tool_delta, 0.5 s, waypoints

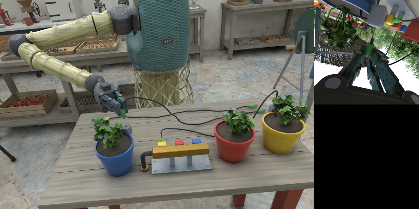R -164 390 638, 58 3 -81, 81 2 58, 14. Camera 588, -4 52 85, 100 8 0

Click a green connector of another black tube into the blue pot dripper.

R499502509507497501486
